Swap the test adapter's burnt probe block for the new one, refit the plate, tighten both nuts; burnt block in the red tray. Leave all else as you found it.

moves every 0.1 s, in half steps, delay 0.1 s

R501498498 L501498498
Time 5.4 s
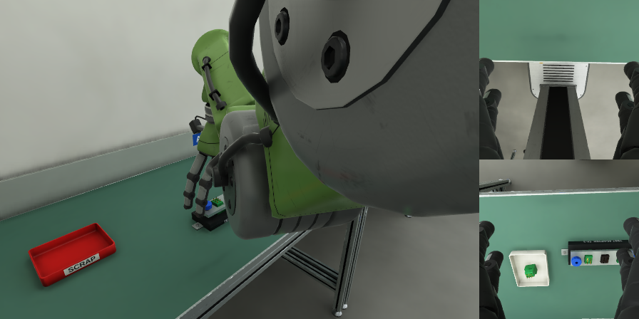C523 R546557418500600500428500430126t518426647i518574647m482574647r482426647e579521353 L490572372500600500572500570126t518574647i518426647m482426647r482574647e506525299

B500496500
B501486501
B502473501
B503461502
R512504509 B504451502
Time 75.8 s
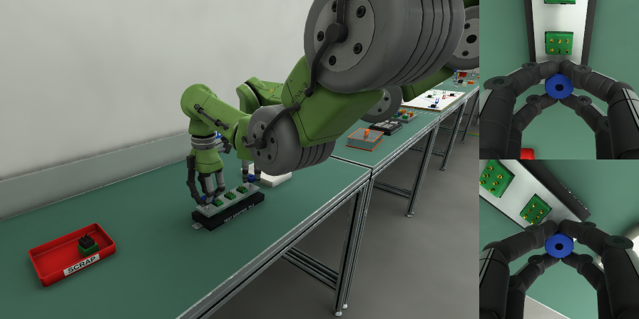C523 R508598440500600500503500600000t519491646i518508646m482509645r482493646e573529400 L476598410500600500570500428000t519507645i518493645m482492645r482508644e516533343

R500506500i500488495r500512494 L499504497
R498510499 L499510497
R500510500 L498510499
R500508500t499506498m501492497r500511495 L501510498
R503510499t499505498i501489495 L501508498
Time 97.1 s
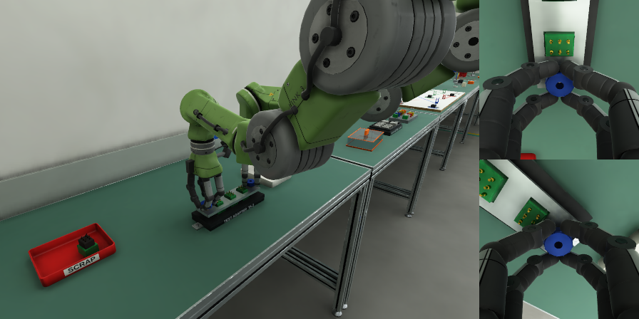C523 R507601440500600500511500599004t519490645i518509645m482508644r482493645e573529400 L476601409500600500563500422000t519508645i518492645m482492645r482510645e516534343

R503498499500622500500t499511495i500484492m500488494r500513493 L501496498500622500500m500512495r500488495
R503498499500624500500i500483492m500486493r500515493 L501498498499624502500t500492497i500512495m500513494r500486494
R503498499500624500500t499512495i500483492m500485493r500516493 L501498498500624500500t500491496i500514493m500515493r500484493
R503496499500624500500 L501496498500626500500t499490495i500515492m500515492r500484492
R502496501500626500500 L501496498500626500500
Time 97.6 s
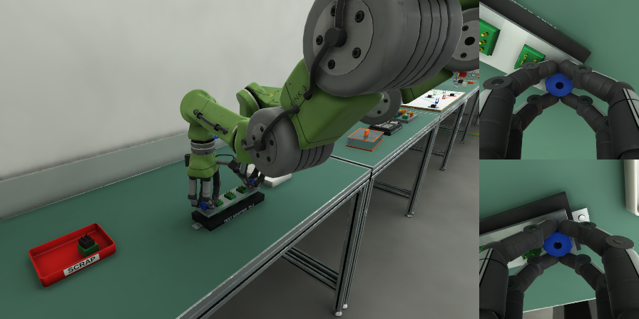C523 R508601440500600500593500538001t519490646i518507645m482506644r482493645e573530400 L476601409500600500462500407000t519507645i518492645m482493645r482509645e516533343

R502498501500626500500 L501496498499624502500i500516492m500516492r500483492
R502498501500624500500 L500496500499624502500
R502498501500624500500 L500496500500626500500
R504498501500624500500 L500496500500626500500
R504498501500626500500 L500496500500624500500e497488503
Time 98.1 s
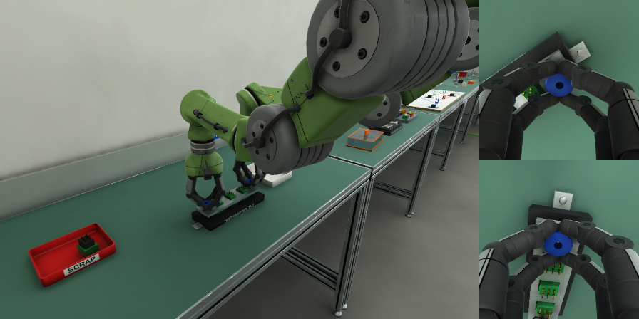C523 R507601440499600500576500435001t519491646i518507645m482506645r482493645e573532400 L476601409500600500400500492000t519506644i518492645m482494644r482508645e515532343

R504498501500626500500 L500496500501624503500
R504498501498624499500 L500496500501624503500
R504498501498624499500 L500496500499626502500
R504498501498626499500 L500496500500626500500
R504498500500626500500 L500496500500626500500
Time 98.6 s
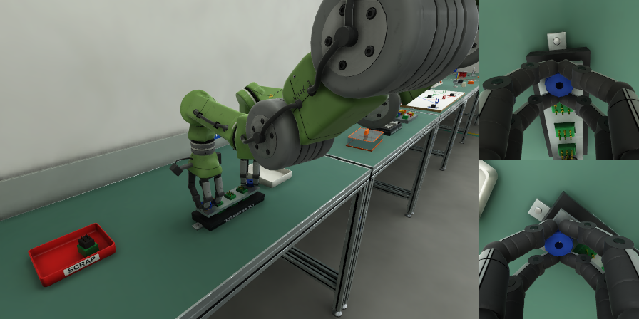C523 R507601440499600499476499403001t519491645i518508645m482507645r482494645e573532400 L476601409500600500448500585000t519506644i518492645m482494645r482508645e515531343

R504498500500624500500 L500496500500624500500
R504498500500624500500 L500496500501624503500
R504498500498624499500 L502496501502624501500
R504498500498624499500 L502496501500624500500
R504498500498626499500t500510495i500484492m500486493r500513493 L502496501500624500500
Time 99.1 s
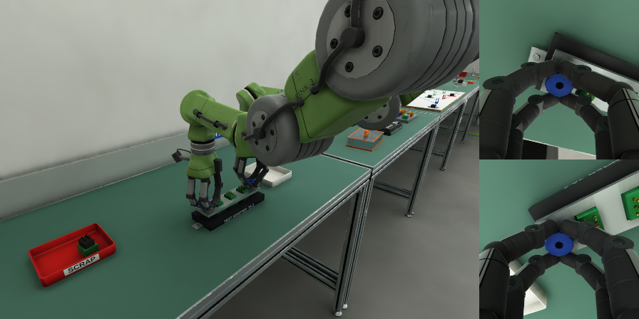C523 R507601440499600500403499477001t519491645i518508646m482507645r482494645e574533400 L476601409500600500552500585000t519506644i518492645m482494645r482508645e515529343

R504498500500626500500 L502496501500626500500
R504498500500620500500 L502496501500622500500
R504498500500600500500t499511495i500483492m500485493r500515493 L502496501500600500500
R503498499500574500500 L502496501502574501500i500516493r500485493
R503496499500540500500t499506497i500489495m500491496r500509496 L502494501502540501500t499496498i500510495m500508495r500491495
